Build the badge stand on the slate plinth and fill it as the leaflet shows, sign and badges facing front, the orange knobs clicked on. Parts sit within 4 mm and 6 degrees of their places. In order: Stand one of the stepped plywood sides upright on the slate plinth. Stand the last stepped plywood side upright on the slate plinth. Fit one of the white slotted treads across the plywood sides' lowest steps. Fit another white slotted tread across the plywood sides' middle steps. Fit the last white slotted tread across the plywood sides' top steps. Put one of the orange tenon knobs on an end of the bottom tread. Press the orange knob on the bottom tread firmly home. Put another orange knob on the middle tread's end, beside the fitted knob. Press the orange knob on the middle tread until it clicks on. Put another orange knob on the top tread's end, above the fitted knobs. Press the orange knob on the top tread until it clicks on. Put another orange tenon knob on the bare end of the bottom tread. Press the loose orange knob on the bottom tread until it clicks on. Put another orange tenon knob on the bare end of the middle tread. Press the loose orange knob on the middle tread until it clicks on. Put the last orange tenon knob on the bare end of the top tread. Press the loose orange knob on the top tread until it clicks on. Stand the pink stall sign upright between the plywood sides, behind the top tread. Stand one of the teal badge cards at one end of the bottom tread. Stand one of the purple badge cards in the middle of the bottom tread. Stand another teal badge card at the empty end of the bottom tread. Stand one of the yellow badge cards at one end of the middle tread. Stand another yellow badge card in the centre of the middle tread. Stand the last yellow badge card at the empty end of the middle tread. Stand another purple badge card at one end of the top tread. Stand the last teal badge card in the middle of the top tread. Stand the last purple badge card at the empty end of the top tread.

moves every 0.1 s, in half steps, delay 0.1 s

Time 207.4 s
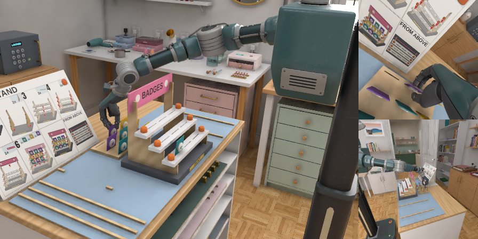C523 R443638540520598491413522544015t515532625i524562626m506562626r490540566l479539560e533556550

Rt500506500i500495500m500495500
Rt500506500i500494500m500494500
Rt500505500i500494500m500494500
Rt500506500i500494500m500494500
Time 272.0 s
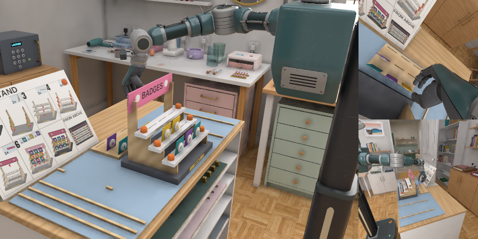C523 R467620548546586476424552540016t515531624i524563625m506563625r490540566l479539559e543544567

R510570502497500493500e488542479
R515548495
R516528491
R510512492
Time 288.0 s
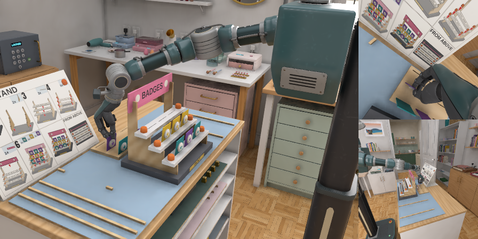C523 R446638518532594485417535543000t514540624i523554625m506555626r490540562l479539556e527556539

R500456498r500500497l500500498
R500438498500500502500r500500497l500500498
R507416497503500505500t501512496i499493497l500501498
R516404491505500507500e511438542
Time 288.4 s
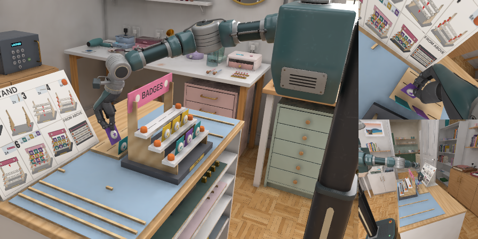C523 R446625518530594485416533543000t515542624i524554625m507553626r490540559l479540553e528549545

R524396485506500510500r500501498l500501498e515432542
R531398482506500510500e518436539
R535398481508500510500e521438536
R536398479508500512500r499501499l500501499e518436527
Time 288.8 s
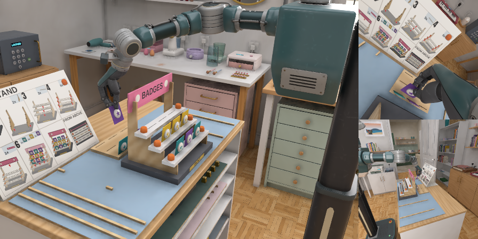C523 R452603515522597490414524544000t515542624i524554625m507554626r491540557l478541552e532534554

R534398479508500512500
R536402479508500512500
R540402476509500512500r500502499
R545406475509500512500e520444511
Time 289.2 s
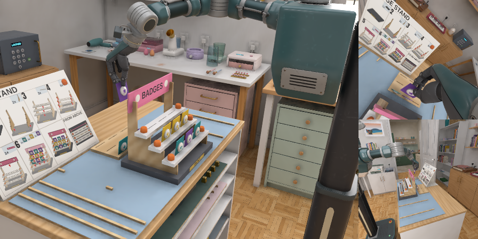C523 R459582511512599496412512546000t515542624i524554625m507554626r490541556l478542551e537521559

R549416472509498512500e519446506
R554432469510498510500e518454504
R557460466508500510500e512468501
R559486466508500510500e508478500
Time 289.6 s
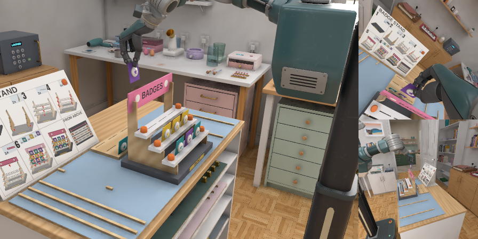C523 R471567506502600503411500546000t515542624i524554625m507554626r490543556l478542551e541510560

R563518465510498509500e500492498
R564542463510498509500e490506491
R557566466510500509500e480520487
R545578473512500509500e472530479
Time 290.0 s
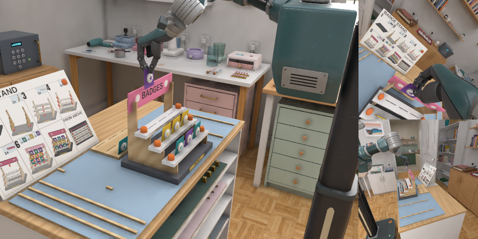C523 R484575500494599511411490545000t515542624i524554625m507554626r490543556l478542551e539511559

R526586485512498509500e469540474
R507588495512498509500e472548481
R496582501510500509500e474548480
R491570504507500506500e482542488
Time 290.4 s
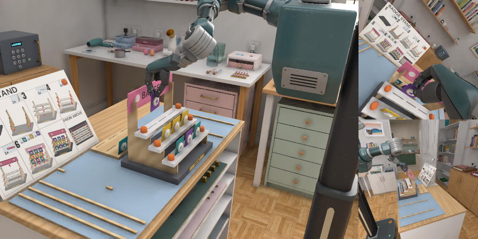C523 R486594499487597519412480543000t515542624i524554625m507554626r490543556l478542551e533520554

R494550501e488530489
R498530498
R503512497
hold
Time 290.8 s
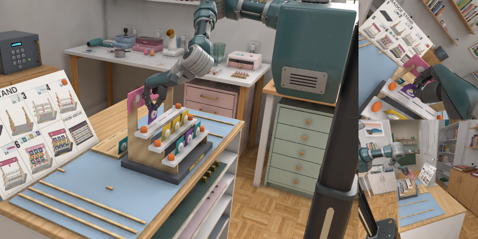C523 R485601499486597520412479542000t515542624i524554625m507554626r490543556l478542551e531525552

hold
R500500498
hold
R503502497502498500500
R505502497
R507504497502498502500
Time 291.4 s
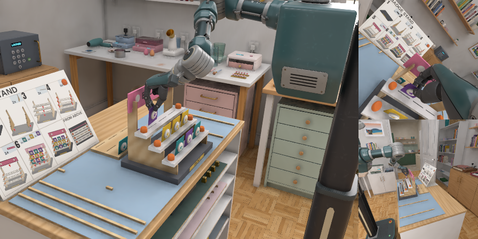C523 R485602499486597521411479541000t515542624i524554625m507554626r490543556l478542551e531525552

R507504497502496502500
R503506497
R498506498500500500500
R498506500
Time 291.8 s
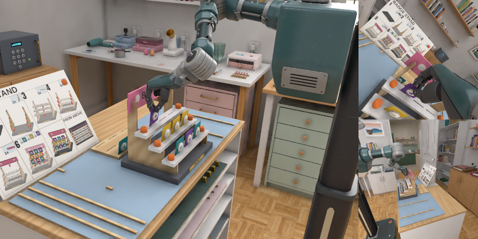C523 R486603499485597521411477540000t515542624i524554625m507554626r490543556l478542551e531526552

R498506500
R498504500
R498502498
R501504496
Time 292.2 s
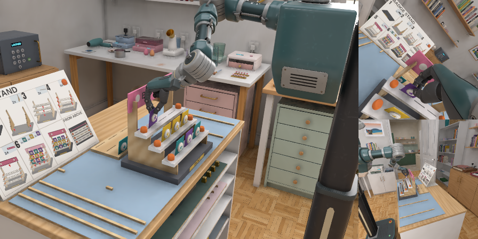C523 R485604500485597521411478540000t515542624i524554625m507554626r490543556l478542551e531526553

R501504494
R500504492498500502500
R500504492493500503500
R501504496491500504500
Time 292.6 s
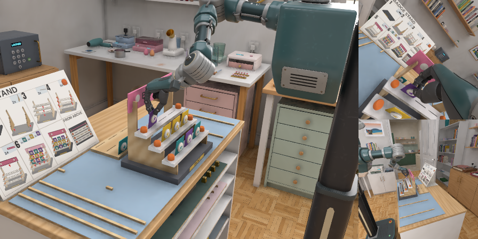C523 R485605499484597520411478540000t515542624i524554625m507553626r490543556l478542551e531528553

R504502501490500506500e517522526
R505504505491500504500
R505504507493500505500e518526527
R503504505494500501500
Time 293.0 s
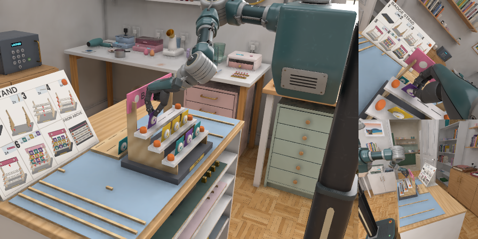C523 R485606500481597513412478542000t515541624i524554625m507553626r490543556l478542551e535532558

R502506502495500497500
R498504502497500497500
R501498496500500500500
R503498495
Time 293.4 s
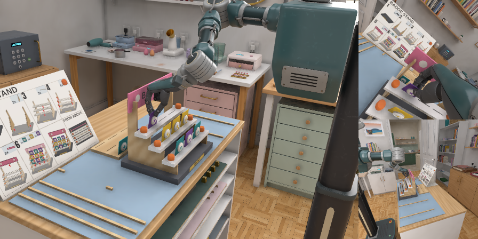C523 R485606501482598509412480543000t515542624i524554625m507554626r490543556l478542551e536533560

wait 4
Rt501508497i498495498m499494497
Rt500502499i500499499m500498499
Rt500499500i500501500m500501500
Rt500499500i500501500m500501500
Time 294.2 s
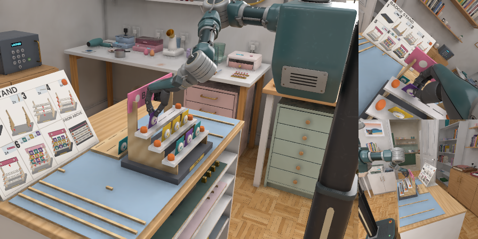C523 R485606500482598510412479542000t515540624i524555625m507555626r490543556l478542551e536533560

Rt500498500i500502500m500502500
Rt500497500i500502500m500502500
Rt500494500i500506500m500506499r500499502l500499501
Rr500499504l500499504
Rt500496500i500503500m499503499l500499503
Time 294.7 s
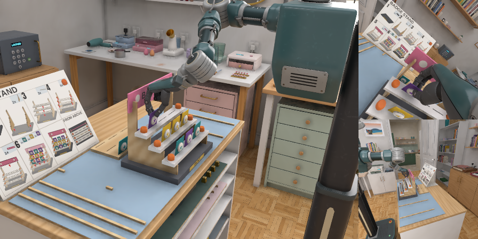C523 R486606500482598510412479542008t515536624i524559625m507559626r490542557l478541551e536533560

Rr500499506l501499505
R501498496i500499500l500500503
R503488497r500500503l500500503
R508474494r500500502l500500502
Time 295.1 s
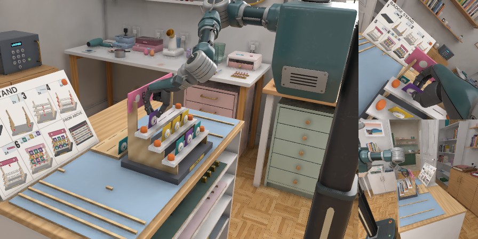C523 R486606500482598510412479542012t515534624i524561625m506561625r490541563l478540557e536533560

R512452491498500498500r500500502
R515434489497500495500t500498500i500502500m500501500e509460506
R510422490494500488500l501500501e513448507
R499420494493502484500r500499501e517446514
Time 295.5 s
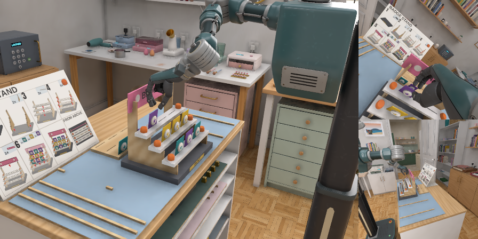C523 R488595499484598508411482543014t515533624i524561625m506561625r490541565l478540558e538525561

R478426505492502482500
R455438516490500479500l500499501
R432454529488500479500
R420470537488500479500
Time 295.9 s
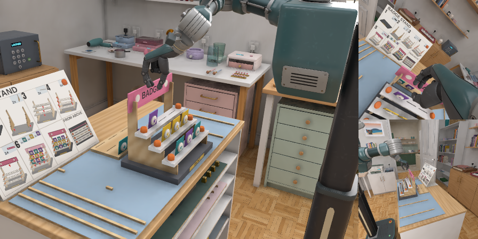C523 R482580501499600502410498544015t515532624i524562625m506562625r490540566l479539559e541518563

R420494537488500479500e490510491
R425520532488500479500e479522483
R434552530488502479500e472538477
R440576527489502477500e469552472
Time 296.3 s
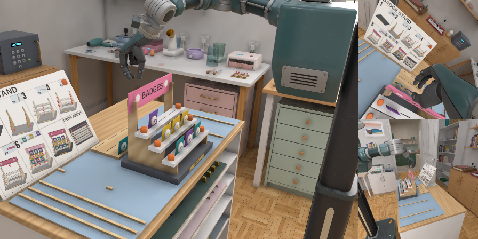C523 R465581509516598492412518544015t515532624i524562625m506562625r490540566l478539560e538522560

R452592522489500477500e468564468
R461602516488500479500e469564464
R470608514490502479500
R475606511490502479500
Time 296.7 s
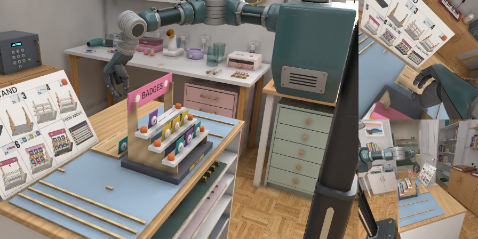C523 R455601513534593483417538542015t515532624i524562625m506562625r490540566l478539560e531536552

R477606509490502479500
R482602508492500482500
R496588501494500488500
R508570494497502493500
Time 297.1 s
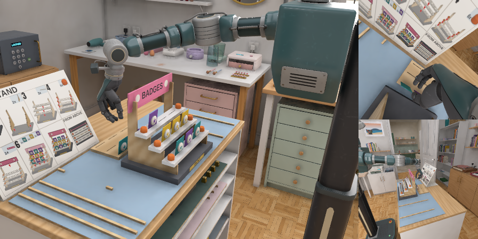C523 R451623515548585477424553538015t515532624i524562625m506562625r490540566l478539560e526551539

R514544493
R514524493
R509510496
hold
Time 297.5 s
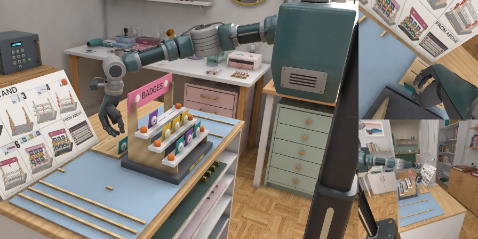C523 R453632514549584476426555539015t515532624i524562625m506562625r490540566l478539560e526555538

hold
hold
R505504497
R509510498
R513520495
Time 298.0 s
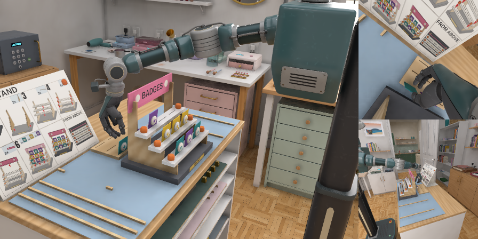C523 R454633514549584476426555539015t515532624i524562625m506562625r490540566l478539560e527556538

R516524493
R514522491
R510514492
R505506495
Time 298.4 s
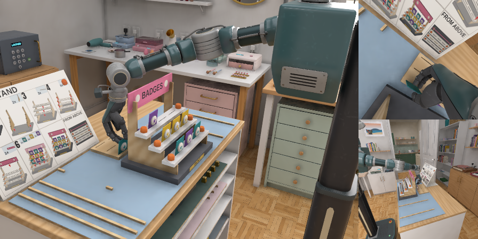C523 R456638513549584476426555539015t515532624i524562625m506562625r490540566l478539560e528558539

hold
Rt500502500i500498500m500497500
Rt500504500i500496500m500495500
Ri500496500
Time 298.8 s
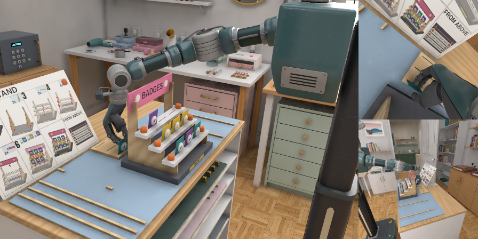C523 R457639513549584476426555539013t515533624i524562625m506561625r490540566l478539560e528558539

Rt500504500i500495500m500495500
Rt500504500i500495500m500495500
Rt500499500i500495500m501500500
Ri500495500m500500499
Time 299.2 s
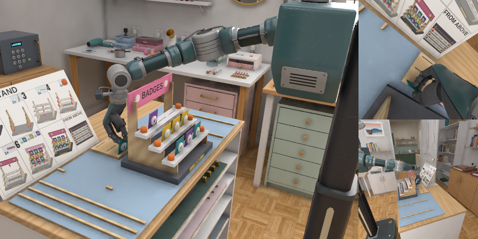C523 R457638513549584476426554539006t515535625i524556625m506557626r490540566l478539560e528558539

Rt500502500i499499500m500498499
Rt501509498i499498499m499495499r500500499l500500499
Rt501510497i499498498m500495498r500500498l501500498
Ri499497498m500495498r500500497l501500497
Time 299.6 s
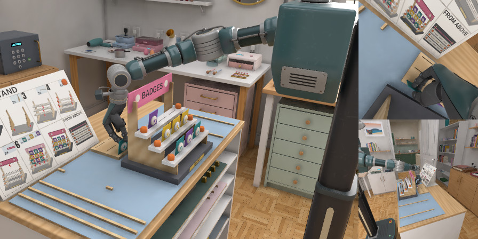C523 R456638513549584476426554539005t515536625i524555626m506556626r490540566l478539559e528558539

Rt501510497i499496498m500494497r500500497
Rt501510497m499493497r500500497l500500497
Rt501511497i499496499m499492497r500500497
Rt501512496r500500497l500501498
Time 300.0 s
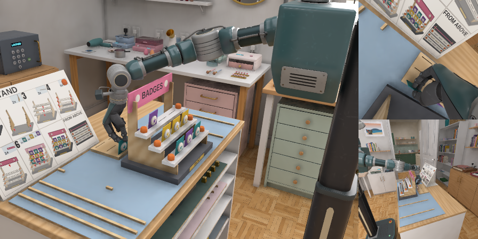C523 R456638513549584476426554539003t515537624i524554625m506556625r490540562l479539556e528558539

R505498497t501514495i499495498m499491496r500500497l501501498
R503490497
R502478498i499495498r500501498l500501498
R502456498
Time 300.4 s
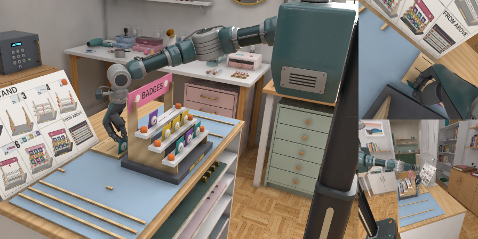C523 R456637513548584476425554539002t514537624i524554625m506556626r491540559l479540553e528557540

R500436500500500500500
R502416502501500504500t501509497i499495498r499501498l500501499
R507404506505500507500
R513394507508500512500l500501499
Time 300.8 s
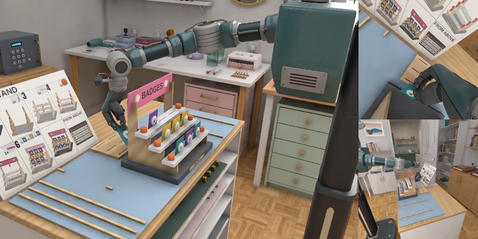C523 R457622513547585477424552539000t515541623i524553625m505553624r490541557l478541552e530548548

R519392508509498514500r500502499
R521392509509498514500
R518392510509500516500
R518394510511500517500
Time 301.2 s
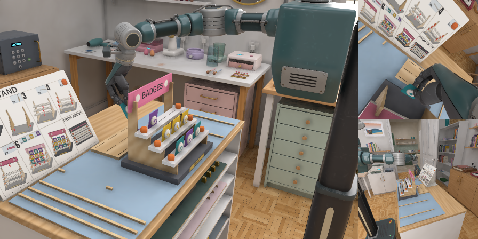C523 R460599516537591483419540542000t515540623i524553625m505553624r490543556l478542551e535536558

R522396509511500515500e526432529
R532398505511498517500
R541404501511498517500
R552420496511498517500
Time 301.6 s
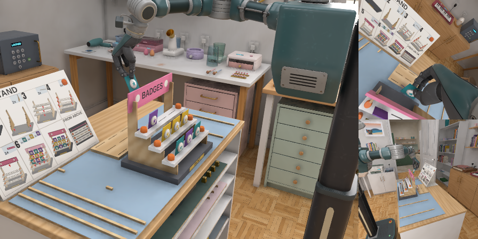C523 R465577519524597491414525544000t515540623i524553625m505553624r490543556l478542551e542523565

R560442491512500517500
R567468487513500515500
R569494485511498513500e531486524
R575526485513498513500e528502523
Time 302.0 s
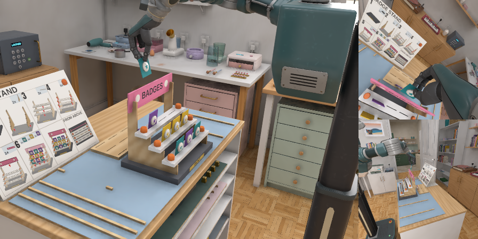C523 R478567518511599500411510545000t515540623i524553625m505553624r490543556l478542551e550517571

R577550485515498514500e522516521
R569570485513498513500e513526515
R555580486513498515500
R529586488515498516500t500508497
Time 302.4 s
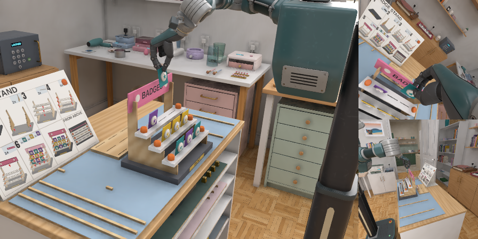C523 R493579516499600510410495544000t515540623i524553625m505553624r490543556l478542551e553522574

R507584487515498516500
R492574488511500513500e472546481
R488562491508500510500e477536484
R491546496505500507500e486524491
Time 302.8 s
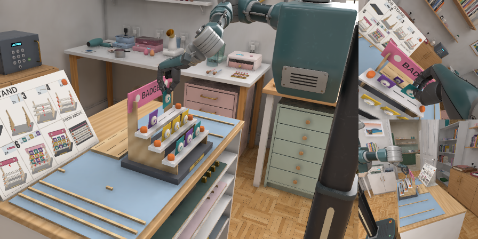C523 R493596515488598519411481543000t514540623i524553624m505553624r490543556l478542551e547532571

R498530498
hold
R500502498
hold
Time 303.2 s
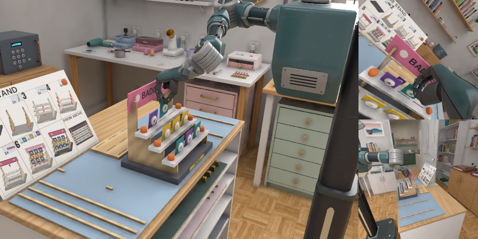C523 R492601515486597520412479542000t514540623i524553624m505553624r490543556l478542551e546535570

hold
hold
R503500497500498500500
R503500497502498502500
R505502497501496504500
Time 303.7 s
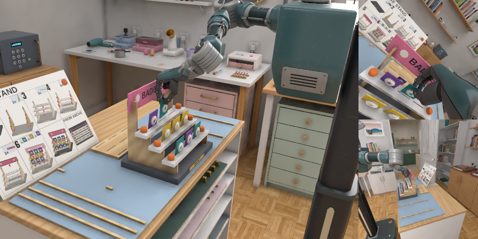C523 R493601515485597520412478541000t514540623i524553624m505553624r490543556l478542551e546535570

R507504495499496504500
R507504495499496504500
hold
R498504498
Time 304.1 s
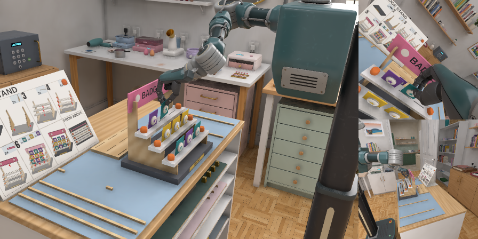C523 R493602514482597519411476539000t514540623i524553624m505553624r490543556l478542551e548536571

R496506499
R498506500
R498504498
R498504498t499508497i499495498m500493496
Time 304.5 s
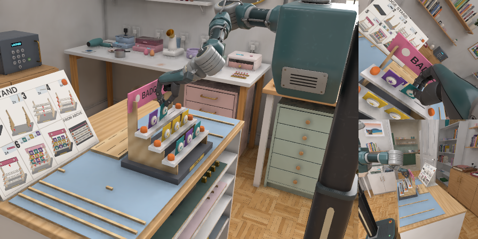C523 R493603515482597519411476539000t514540623i524553624m505553624r490543556l478542551e548536571

hold
R501502496
R501504494500500502500
R499504494497500503500
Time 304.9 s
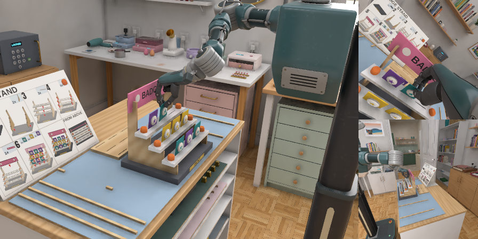C523 R492604514482597519411476539000t514540623i524553624m506552624r490543556l478542551e547537571

R499504494495500503500
R502504498493500503500
R504504501491500504500
R503502503490500506500
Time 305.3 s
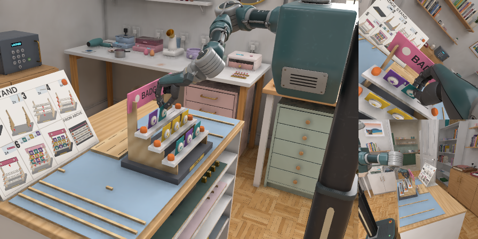C523 R492605514480597514412476541000t514540623i524553624m506552624r490543556l478542551e550539573

R505504503493500505500
R503504505494500501500
R499504504495500497500
R498504502495500495500
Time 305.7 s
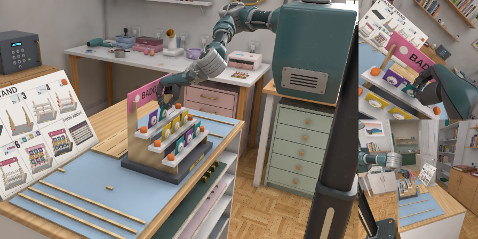C523 R493606516479597508412477542000t514540623i524553624m506552624r490543556l478542551e553540575

R498504500
R500502498498500498500
hold
hold
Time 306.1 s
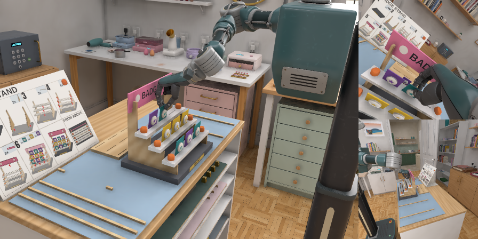C523 R492606516481598507412480542000t514540623i524553624m506553624r490543556l478542551e554539576

Rt500506498i499496499m500495498
Rt500502499i500499499m500498499
Rt500499500i500501500m500501500
Rt500499500i500501500m500501500
Rt500498500i500502500m500502500
Rt500497500i500502500m500502500
Ri500503500m500502500
Rt500499500i500502500
Rm500502500
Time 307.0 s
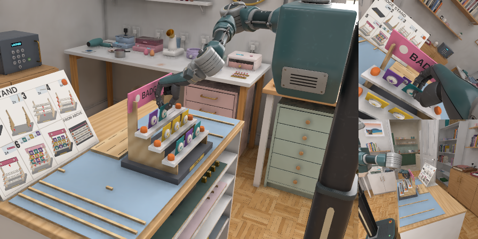C523 R493607516481598507412480542005t514536623i524557625m506556624r490543556l478542551e554539576

R503490497t500499500i500502500m500503500r500499502l500500503e500488500
R507476495t501498501i500502501m500503501r500498506l501498505
R512454491t501497501i500503501m500503501r500499504l500499503
R515434489498500498500t501496501i500503501m500503501r500497504l501498505
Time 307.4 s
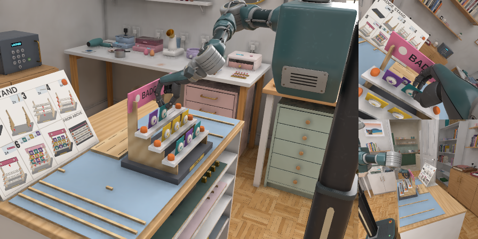C523 R494603515481598507412480542009t514535624i524559625m506559625r490541560l478541555e554536576

R512422492496500491500i500503500m500503500r500498504
R503418497493502484500e513436505
R483426504492502480500l500500502e510438502
R460436513490500479500r500501501l500500501e512454503
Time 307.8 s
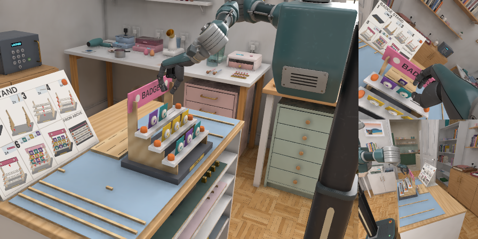C523 R495587515489599503411488544015t515532624i524562625m506562625r490539564l479539558e556524577

R436450528488500479500r500501501e506470499
R421466539489500477500r500501501e494484492
R419490539491500477500e480498487
R426516534490500479500r500500501e468516480
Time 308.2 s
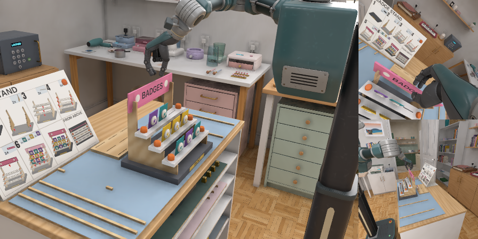C523 R481577522506600495410507544015t515532624i524562625m506562625r490540565l479539559e555520575

R434548530491500477500e462528477
R440572527489500477500
R451590524489502477500
R463602518489502477500
